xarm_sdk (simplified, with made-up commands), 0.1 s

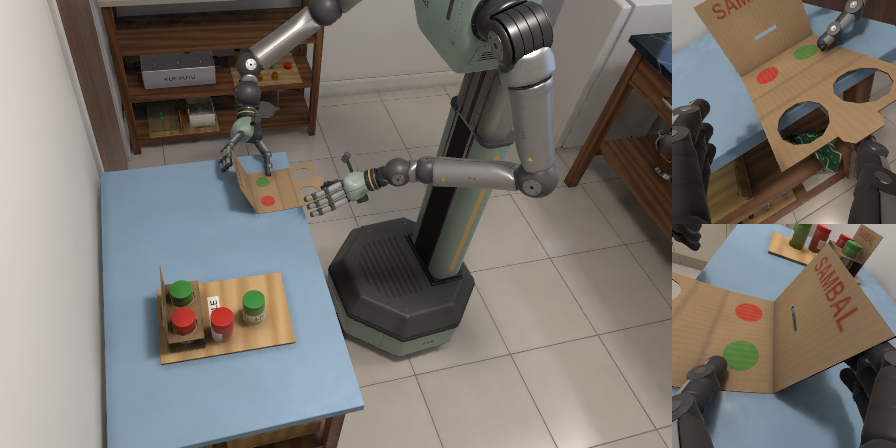R 586 -60 839, 23 88 -41, 92 -7 38, 108, tips 0 -64 145, 23 62 147, 0 62 146, -23 62 146. L 421 80 824, 83 -30 -47, -49 -78 -39, 126, tips 0 76 145, 23 -74 147, 0 -74 147, -23 -74 147. Base. Camera 859 1120 2007, -29 -59 -75, -94 34 9
right.set_servo_cartesian([585.7, -60.1, 839.4, 137.6, -56.2, 123.1])
right.set_gripper_position(727)
right.move_thumb(0.0, -63.7, 144.9)
right.move_index(23.0, 61.7, 146.7)
right.move_middle(0.0, 61.8, 146.5)
right.move_ring(-23.0, 61.8, 146.5)
left.set_servo_cartesian([421.4, 80.0, 824.0, -140.2, -52.5, -65.9])
left.set_gripper_position(850)
left.move_thumb(0.0, 76.0, 144.9)
left.move_index(23.0, -74.1, 146.5)
left.move_middle(0.0, -74.1, 146.5)
left.move_ring(-23.0, -74.1, 146.5)
base.move(0.0, 0.0, 0.0)

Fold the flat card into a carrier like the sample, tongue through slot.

right.set_servo_cartesian([586.7, -61.4, 831.6, 135.8, -54.2, 124.5])
right.set_gripper_position(713)
right.move_thumb(0.0, -62.1, 145.7)
right.move_index(23.0, 61.2, 146.9)
right.move_middle(0.0, 62.3, 146.5)
right.move_ring(-23.0, 62.3, 146.5)
left.set_servo_cartesian([433.1, 79.2, 858.2, -141.2, -52.9, -64.6])
left.move_thumb(0.0, 75.9, 144.9)
base.move(0.1, 0.1, 0.0)
